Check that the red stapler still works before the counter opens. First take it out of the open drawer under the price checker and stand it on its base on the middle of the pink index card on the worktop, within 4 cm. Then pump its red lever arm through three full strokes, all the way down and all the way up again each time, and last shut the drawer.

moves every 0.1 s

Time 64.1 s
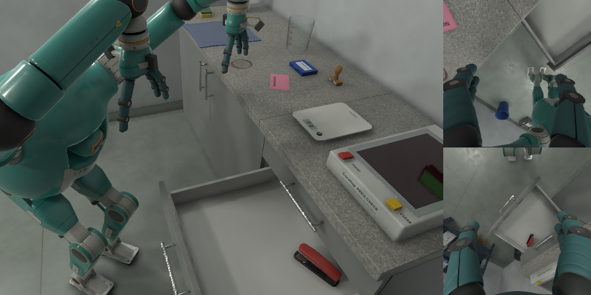C540 R462602406500600501541500591126t500425646i512574647m488574647e416579359 L515613496500600500459500409126t500575645i512426647m488426647e472589546

Rt500501500i500499500m500499500 Lt500499500i500501500m500501500
R501504497500501500500t500509500i500491500m500491500 L501502496500500499500t500491500i500509500m500509500
R503511494500503500500t500512500i500488500m500488500 L503505489499501498500t500488500i500512500m500512500e505504496
R506523487500506500500t500511500i500489500m500489500 L506510478499503496500t500489500i500511500m500511500e510508492
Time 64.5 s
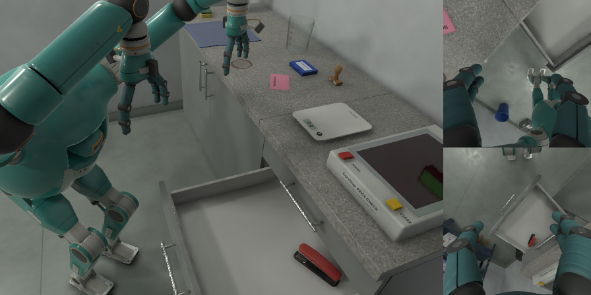C540 R463606405500600500544500590111t500435646i512563647m488563647e416580358 L516615492502600499458500409112t500565646i512436647m488436647e473590545

R510534481500508500500t500508499i500490499m500490499 L509516469499503494500t500492500i500511500m500511500e512507488
R512541476500510500500t500506500i500489500m500489500 L511520461498504492500t500493500i500511500m500511500
R513545474500511500500t500506500i500489500m500489500 L513522456497505491500t500494500i500511500m500511500
R513546473500511500500t500506500i500488500m500488500 L513522455497505491500t500494500i500511500m500511500
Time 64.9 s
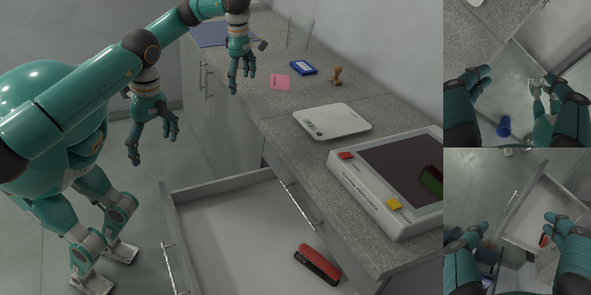C540 R468624394500600500557500582091t500443646i512551647m488551647e415589349 L522624475514599496452503412091t500557646i512449647m488449647e478592539

R513546473500511500500t500507500i500490500m500490500e495520482 L513522455498504491500t500494500i500511500m500511500
R513546473500512500500t500508500i500496500m500496500e494520483 L513523455498504491500t500493500i500511500m500511500
R513547474500512499500t500508500i500497500m500497500e495521484 L513523455497505491500t500492500i500511500m500511500
R513548474500511499500t500498500e497521486 L513523454497505491500t500491500i500505500m500505500
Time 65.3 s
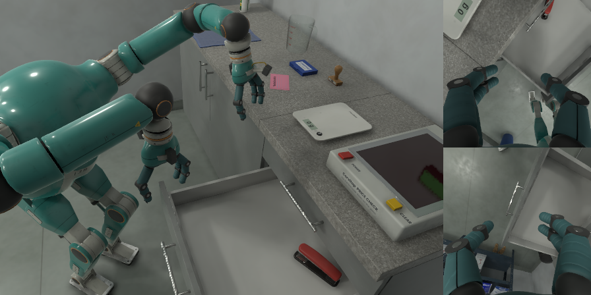C540 R474645383500600500571500571075t500452646i512544647m488544647e414598342 L528634455526596492447507415070t500548646i512461647m488461647e483593528

R513546473500511500500t500506500i500491499m500491499e497520488 L513523455497505490500t500491500i500505500m500505500
R513546473500512500500t500502500i500499500m500499500 L513522455497505490500t500491500
R513547474500512500500t500505500i500501500m500501500 L513523455497505491500t500502500
R513548475500511500500 L514523455497505491500t500493499i500508499m500508499e506506468
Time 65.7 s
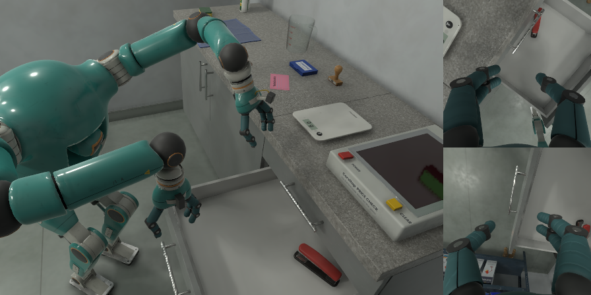C540 R480666371499600501582500557070t500454646i512542647m488542647e414608337 L535644435538591486442512419060t500542646i512465647m488465647e488596515

R512548475500511499500t500502500 L514522455497505491500t500496500i500500499m500500499
R511548477500512499500 L513522455497505490500t500489498i500506499m500506499
R510549479499512500500e504520498 L513523455497505490500t500498500i500497500m500497500
R508546484499510500500e506517499 L513523455497505491500
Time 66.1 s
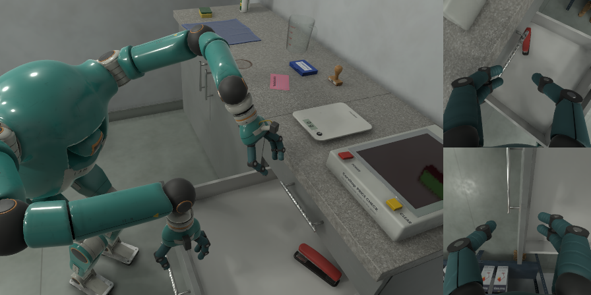C540 R484687361499600500591501542070t500455646i512542647m488542647e416618336 L541654415549585479438517423049t500534645i512468646m488468646e490600500

R506538490500508499500 L513522455497505491500
R502532495500505499500 L513522455497505490500
R500528498 L513523455498504490500t500501500
R499526500500501500500 L514523456498504490500
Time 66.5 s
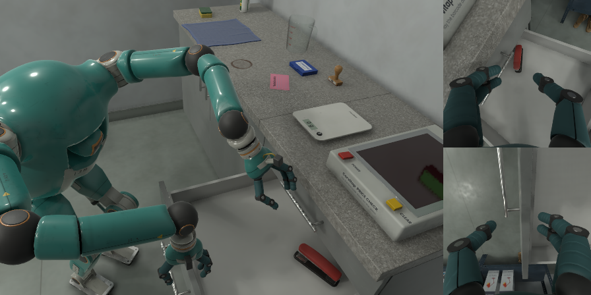C540 R485701359500600500593500536070t500455646i512542647m488542647e417625336 L547664395559577474436524427053t500536646i512465646m488465646e489609483

R499525500 L513522457497505491500
R498524500 L511518463497504492500
R497523499e500507500 L509514470498503493500
R491517497 L507509480499502495500
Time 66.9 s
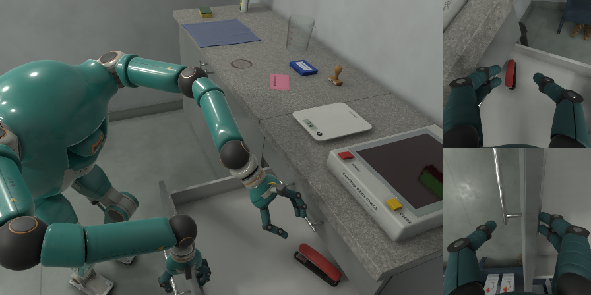C540 R485711359501600500593499536070t500456646i512542646m488542646e418629336 L552671380565569468435529430054t500536646i512465646m488465646e485619467

R483509494 L504506488499502497500
R475508491 L503503494
R471508489 L502502497
R473506490i500489501m500489501
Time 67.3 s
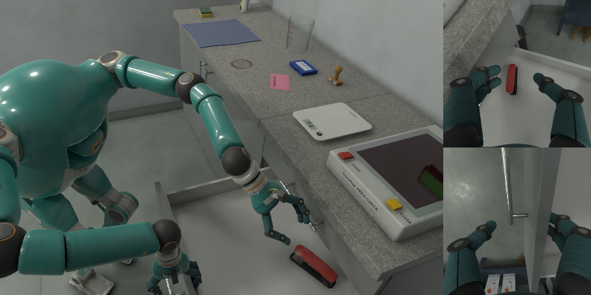C540 R476711356503600501593497536080t500456646i512553646m488552646e411628331 L553673377565568467434529430054t500536646i512465646m488465646e483622464

R480504492i500486501m500486501
R490498496i500486501m500486501 L500500500
R497489499i500487500m500487500
R500480500i500489500m500489500
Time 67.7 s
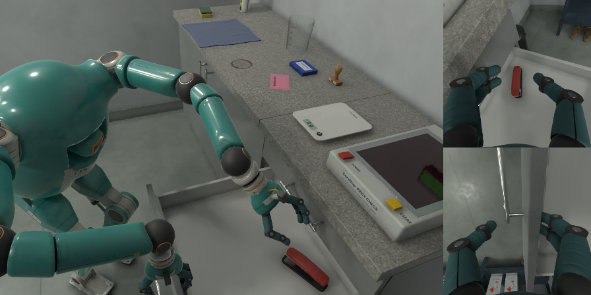C540 R473708355501600500593499536068t500456646i512540647m488540647e407627329 L553673377565568467434529431054t500536646i512465646m488465646e483622464

R501474500i500496500m500496500
R500473500
R500474500i500500499m500500499
R501478500i500504500m500504500e498487501 Le500500500
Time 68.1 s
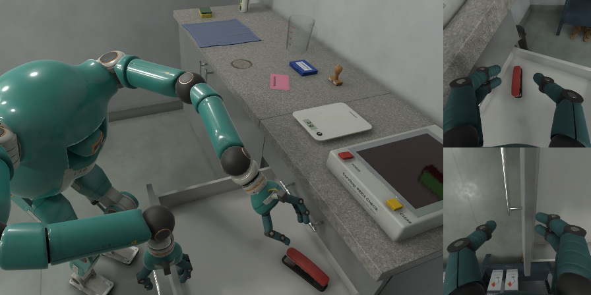C540 R474697355500600500593500536066t500455646i512538646m488538647e406622329 L553673377565568467434529430054t500536646i512465646m488465646e483622464

R500484500m500505500
R500490500i500504500
R500496500
hold
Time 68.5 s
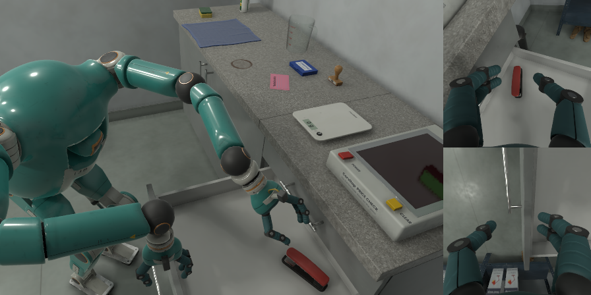C540 R474693355500600500593500536070t500455646i512543647m488543647e406619329 L553673377565568467434529430054t500536646i512465646m488465646e483622464

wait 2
L500502500
R500499500e500503499 L500506500e501504501
Re499505499 L500509500e503510500
Re499506499 L500511500e504513502
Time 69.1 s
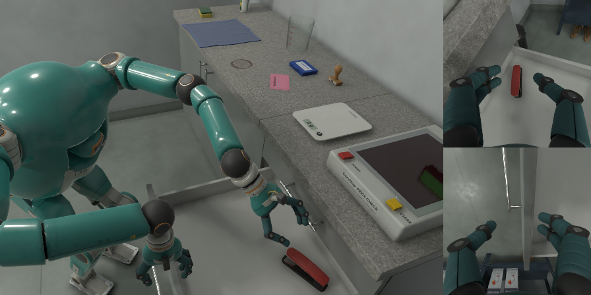C540 R474693355500600500593500536070t500455646i512543647m488543647e406621329 L553675377565568467434529430054t500536646i512465646m488465646e484624464

Re499507499 L500512500e504513501
R500499500e499509498 L500514500e505515501
Re499510498 L501516500e505516502
Re499511498 L500520500e506519502
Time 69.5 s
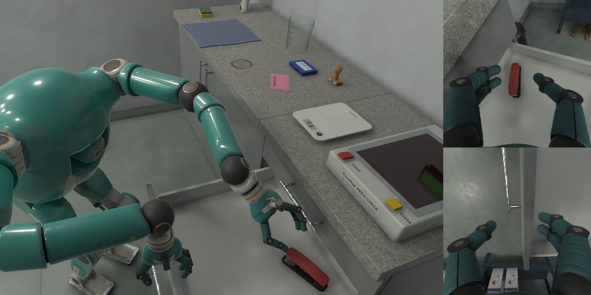C540 R474693355500600500593500536070t500455646i512543647m488543647e405624328 L553682377565568467434529430054t500536646i512465646m488465646e486631465

Re499512498 L500519499e506519502
Re499514498 L500520500e507521502
Re500513498 L500521500e507521502
Re500513498 L501521500e507521502
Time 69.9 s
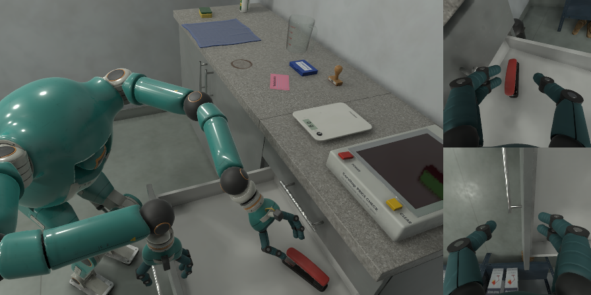C540 R474693355500600500593500536070t500455646i512543647m488543647e405630327 L553691377566568467434529430054t500536646i512465646m488465646e489640466

Re500514498 L500521500e508522501
Re501515498 L500521500e508522502
Re501515498 L500519500e508521502
Re501515498 L500517500e508521503
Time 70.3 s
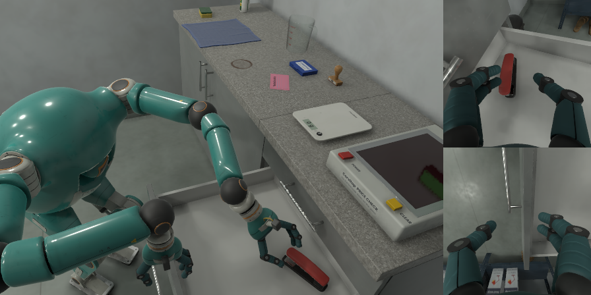C540 R474693355500600500593500536070t500455646i512543647m488543647e405636326 L553700377566568467434529430054t500536646i512465646m488465646e492650467

R500500500e502515498 L500516500e508520502
Re502515498 L500514500e508518502
Re502512498 L500511500e506516502
R500500500e502509499 L500509500e505513501
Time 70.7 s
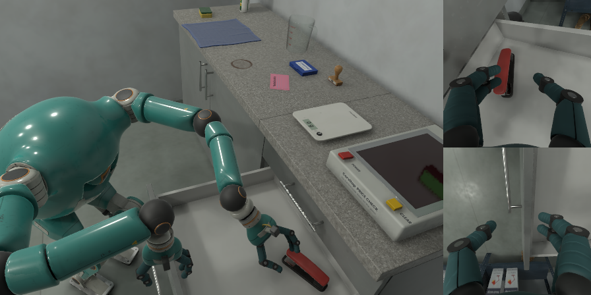C540 R474693355500600500593500536070t500455646i512543647m488543647e406643325 L553706377566568467434529431054t500536646i512465646m488465646e495658468

R500501500e501506499 L500505500e504510501
Re501505499 L500506501e503508501
L500501500e501503501
L499500500
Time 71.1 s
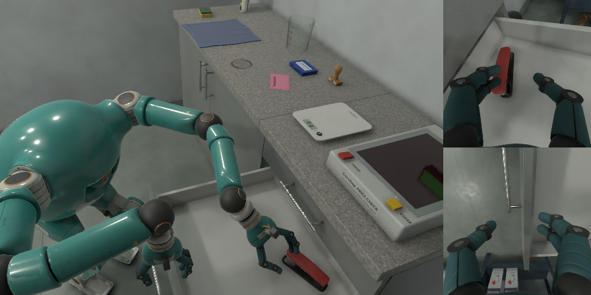C540 R474693355500600500593500536070t500455646i512543647m488543647e407644325 L553707377566568466434529430054t500536646i512465646m488465646e497661469

hold
hold
L506504500t500501500i500499500m500499500
L514508500501500499500
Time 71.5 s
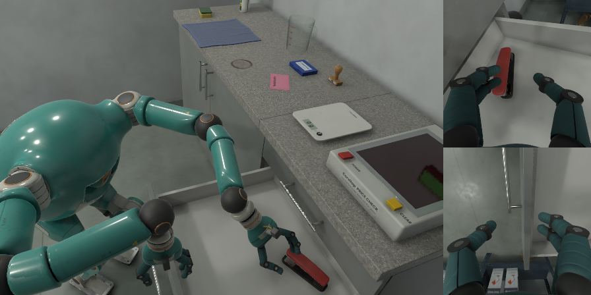C540 R474693355500600500593500536070t500455646i512543647m488543647e407645325 L555708377566568467434529431054t500537646i512465646m488465646e496661469

L522512501502499498500
L527515501502499498500
L528518502502500498500
L525520502t500496500i500504500m500504500
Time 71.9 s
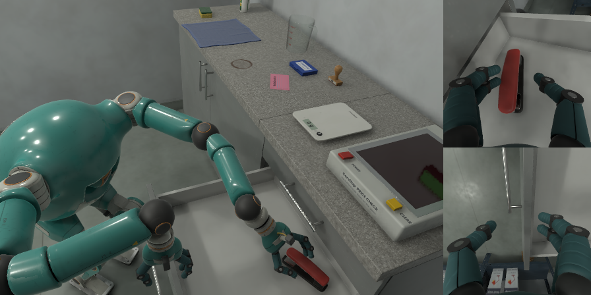C540 R474693355500600500593500536070t500455646i512543647m488543647e407645325 L567715378568567469436534431055t500537646i512465646m488465646e494667463

L517520503501500499500t500495500
L509519503t500495500i500505500m500505500
L505515503t500499500i500500501m500501500
L503509502t500495499i500504500m500504500
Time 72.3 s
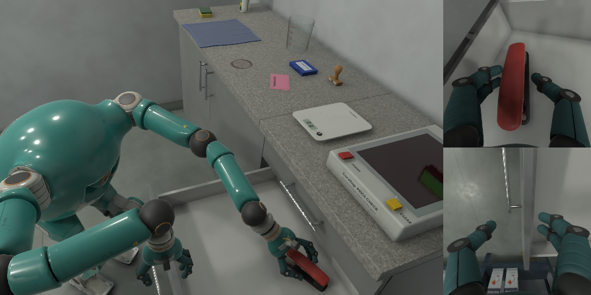C540 R474693355500600500593500536070t500455646i512543647m488543647e407645325 L571722380568567470436534431047t500533646i512468647m488469646e492672460

L500505501t500489498i500508499m500508499
Lt500483496i500514497m500513498
Lt500487496i500512497m500510498
Lt500501502i500498501m500501501
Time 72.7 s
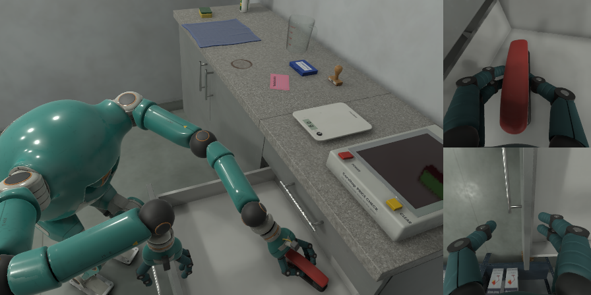C540 R474693355500600500593500536070t500455646i512543647m488543647e407645325 L571723380568567470436534431024t500519643i512475645m488480645e492673461

Lt500506503i500495501m500501502
Lm500501502
Lm500504501
Lm500505500
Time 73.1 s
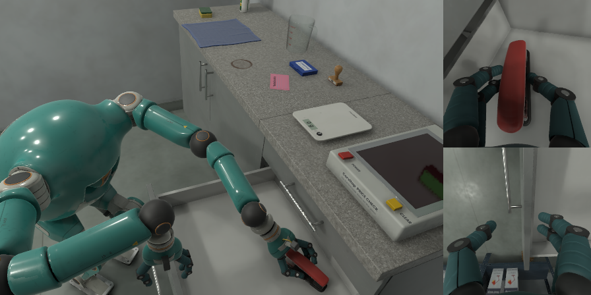C540 R474693355500600500593500536070t500455646i512543647m488543647e407645325 L571723380568567470436534431032t500525646i512470647m488481647e492673461

L500500500m500506500
Lm500506500
Lm500506500
Lm500506500
Lt500494498i500504499m500504498
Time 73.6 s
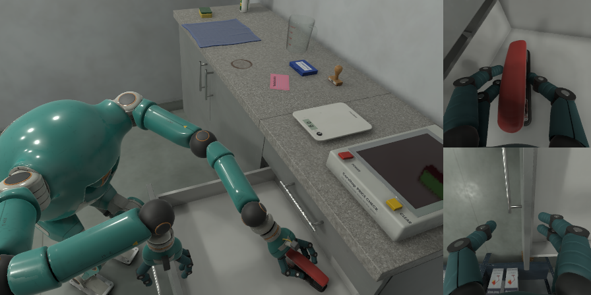C540 R474693355500600500593500536070t500455646i512543647m488543647e407645325 L571723380568567470436534431029t500525646i512470646m488487648e492673461

Lt500488496i500509498m500508496
Lt500483494i500513497m500512494
Lt500490496i500508498m500508496
Lt500492498i500507499m500508497
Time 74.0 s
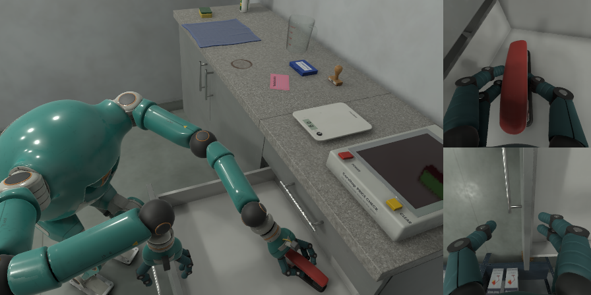C540 R474693355500600500593500536070t500455646i512543647m488543647e407645325 L571723380568567470436534431020t500519644i512474646m488489646e492673461

hold
hold
L494496498t500491497i500508498m500509497
L486491495t500490497i500509498m500510497
L476483493
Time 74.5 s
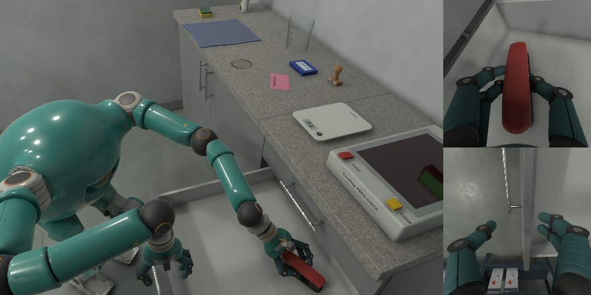C540 R474693355500600500593500536070t500455646i512543647m488543647e407645325 L566721378568567470436534431019t500519645i512475646m488490646e493671462

L470475496t500488495i500508498m500510496
L469469505500501500500t500485494i500509498m500511495
L473465516500502500500
L478463527500503500500i500510498
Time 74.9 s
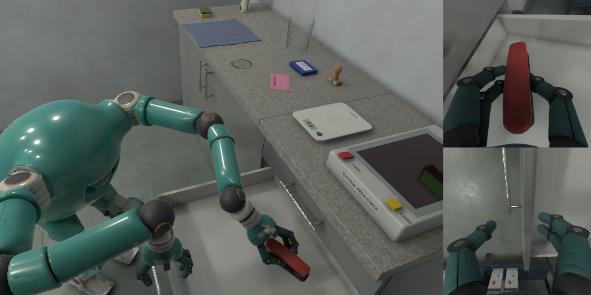C540 R474693355500600500593500536070t500455646i512543647m488543647e407645325 L553707382568566468435534433019t500519645i512476646m488490646e497661471

L482462534500503501500t500485494
L485462537500503501500
L485462537500503501500
L485462537500503501500
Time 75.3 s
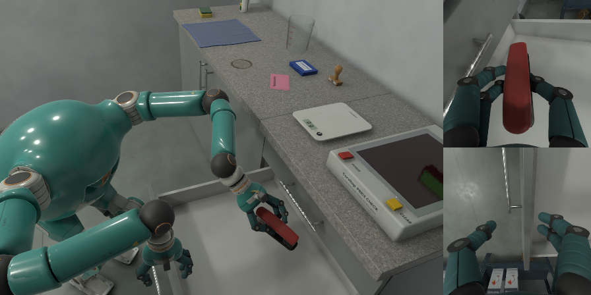C540 R474693355500600500593500536070t500455646i512543647m488543647e407645325 L546691397566567465431534436019t500519645i512476646m488490646e501650490

L485461536500503501500
L485462536500503500500
L485462536500503500500e494480541
L485461537500503501500e492481538
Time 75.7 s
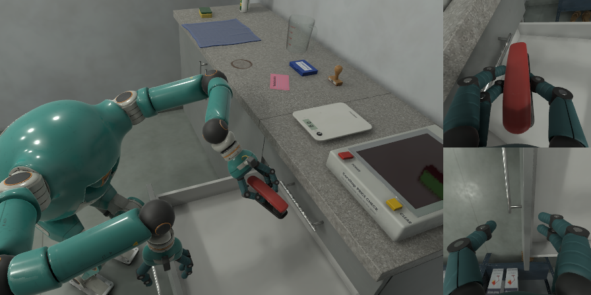C540 R474693355500600500593500536070t500455646i512543647m488543647e407645325 L539675413564566462428534439019t500519645i512476646m488490646e500642508

L485461537500503501500e490483538
L486462537500503501500
L487463538500503501500
L489464539500504501500e489498536
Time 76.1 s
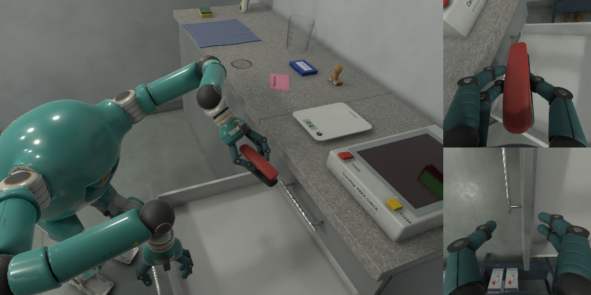C540 R474693355500600500593500536070t500455646i512543647m488543647e407644325 L532658429562567458425533442019t500519645i512476646m488490646e495636524

L491466542500504500500e489504537
L495470545500503500500
L499472547500503501500
L502476548500503501500
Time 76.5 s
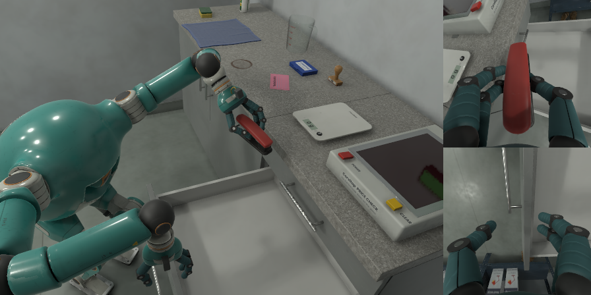C540 R474693355500600500593500536070t500455646i512543647m488543647e407645325 L530646449559567455422533446019t500519645i512476646m488490646e489638540

L506480550500503500500
L510484551500503500500
L513487551499503500500t500484493m500510496
L517491550499503500500
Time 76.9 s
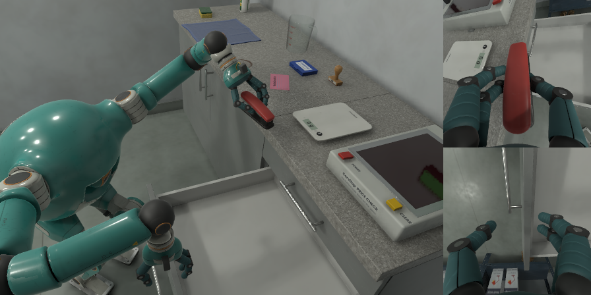C540 R474693355500600500593500536070t500455646i512543647m488543647e407645325 L534639471557567452420532450019t500519645i512476646m488490646e479642555

L519494550500503500500
L520497550501503501500
L521498550500503500500
L522499549500503500500
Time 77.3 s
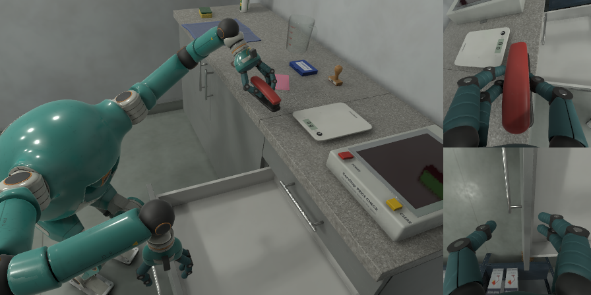C540 R474693355500600500593500536070t500455646i512543647m488543647e407645325 L543638493554567449417532454019t500519644i512476646m488490646e471645564

L522499550500503500500
L522499550500503500500
L522498550500503500500
L521499549500503500500
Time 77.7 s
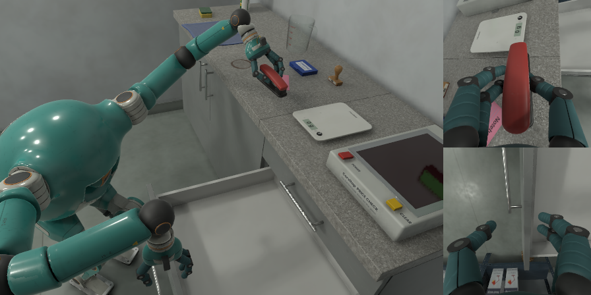C540 R474693355500600500593500536070t500455646i512543647m488543647e407645325 L552637515551567446415531458019t500519644i512476646m488490646e468646567

L521499548500503500500
L522498549501503500500
L522499548501503500500
L520503543500502499500
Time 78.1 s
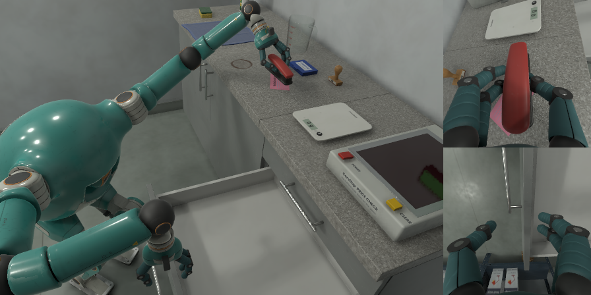C540 R474693355500600500593500536070t500455646i512543647m488543647e407645325 L561637537548567444413531462019t500519644i512476646m488490646e474645562

L517507539500502499500e516488480
L512513529
L508517518501500500500
L505517510
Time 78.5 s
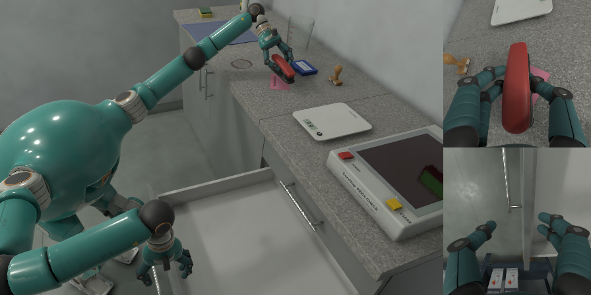C540 R474693355500600500593500536070t500455646i512543647m488543647e407645325 L566644548548567443412531464019t500519644i512476646m488490646e478642557

L502512503
L499506500
hold
hold
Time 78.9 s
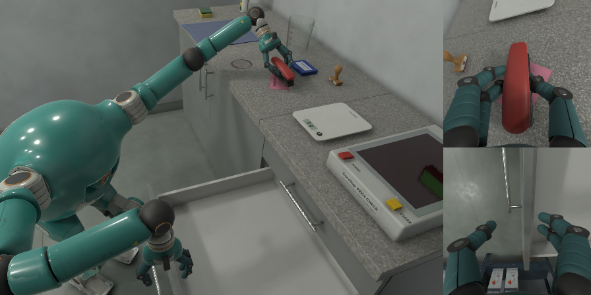C540 R474693355500600500593500536070t500455646i512543647m488543647e407645325 L566646548548567443412532464019t500519644i512476646m488490646e477644559

L500503500498500501500
L501506501496501501500
L501509502495501502500
L500510500495501502500
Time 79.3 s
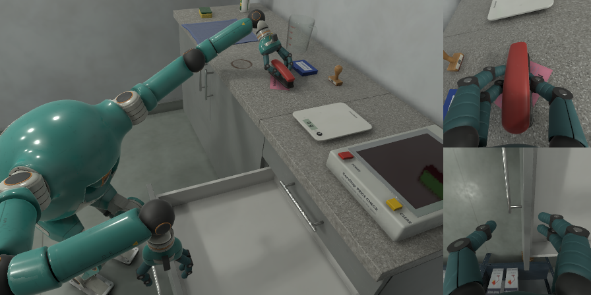C540 R474693355500600500593500536070t500455646i512543647m488543647e407645325 L566650549546565439411527463019t500519644i512476646m488490646e478645558

L499509500497501502500
L500507501498500501500t500488496i500508498m500507498
L500504500499500500500t500496498i500503499m500503499
L499502500t500501500i500499500m500499500
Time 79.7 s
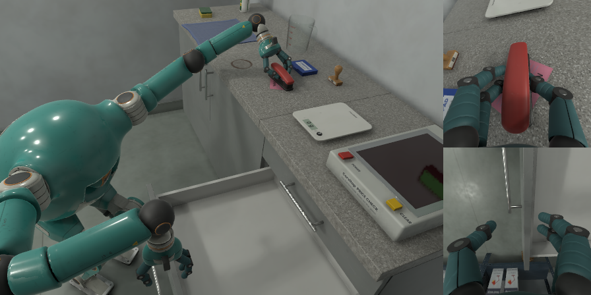C540 R474693355500600500593500536070t500455646i512543647m488543647e407645325 L566652548545564437411526463020t500520645i512475646m488489647e477646559

L500501500t500502500i500498500m500498500
L500501500t500503500i500497500m500497500
Lt500504500i500496500m500496500
Lt500513500i500488500m500480500
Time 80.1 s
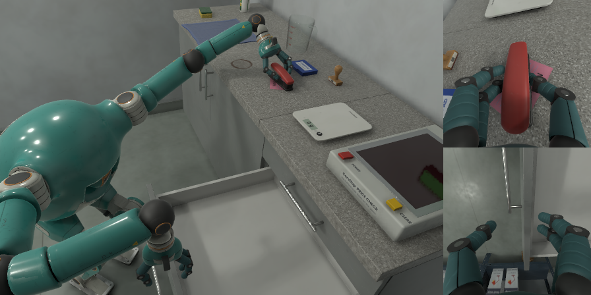C540 R474693355500600500593500536070t500455646i512543647m488543647e407645325 L566652548545564437411526463028t500524645i512472646m488485647e477647560

Lt500511501i500491500
Li500496500
Li500501500
hold
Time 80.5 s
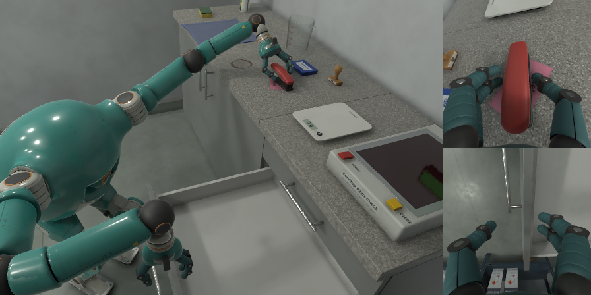C540 R474693355500600500593500536070t500455646i512543647m488543647e407645325 L566652548545564437411526463049t500533646i512466646m488468647e477647560

L500498500t500504500i500499500m500496500
L499490499504499501500
L497480498508498502500
L494476499509497502500
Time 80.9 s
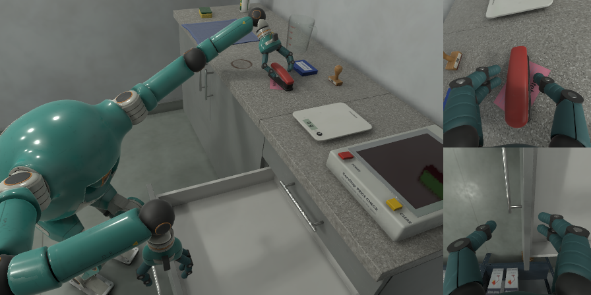C540 R474693355500600500593500536070t500455646i512543647m488543647e407645325 L565647548545569443411527463054t500537645i512465646m488465647e479644557

L492478501510496503500t500499500i500500501m500500499
L490486503513495503500t500499500i500501500m500501500
L489494503515494504500i500501500
L488499505515494504500
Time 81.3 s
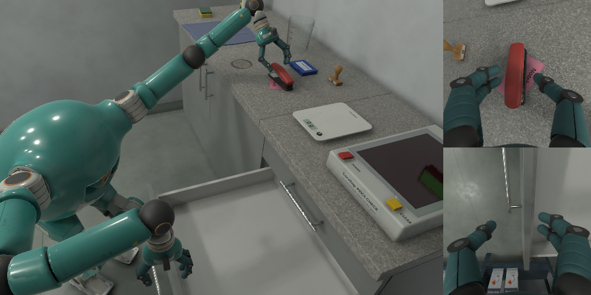C540 R474693355500600500593500536070t500455646i512543647m488543647e407645325 L561642550544581461413529461053t500536645i512465647m488465647e478640556

L489500505515495504500
L488501505515495504500
L489501504515495504500m500499500
L489502505515495504500
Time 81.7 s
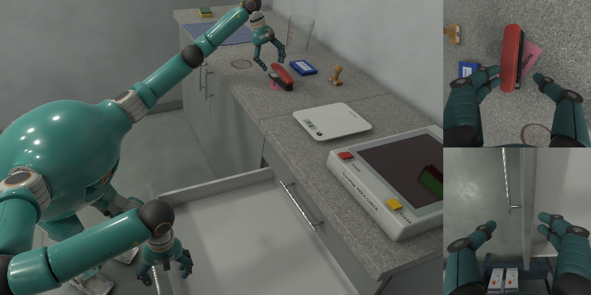C540 R474693355500600500593500536070t500455646i512543647m488543647e407645325 L555643553541590484414533461053t500536645i512465647m488465647e477641558

L490503504513495504500
L493509503508497502500
L498515502503499501500
L500521502
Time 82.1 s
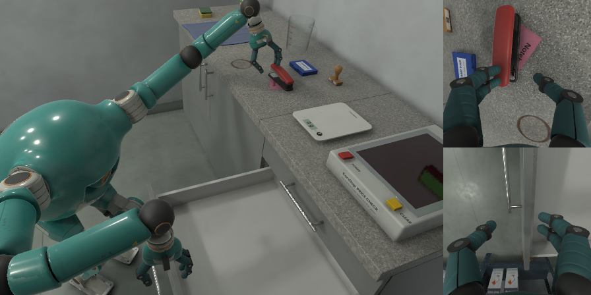C540 R474693355500600500593500536070t500455646i512543647m488543647e407645325 L553647554540592495415535461054t500536645i512465647m488464646e475643560

L500526502m500501500
L501526502
L502521501
L503513501m500505501
